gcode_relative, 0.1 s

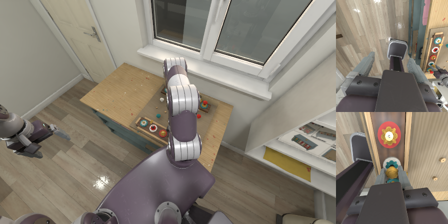R 203 -295 88, 0 0 -100, 41 -91 0, 34. L 415 177 412, 0 0 -100, 0 -100 0, 94. Base. Head -43 57. Camera -7 -48 901, 40 -37 -84, -68 -73 0

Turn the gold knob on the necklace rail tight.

T1 G91 G1 X0.0 Y0.0 Z0.0 A0.0 B-0.1 C-12.1 S28.2
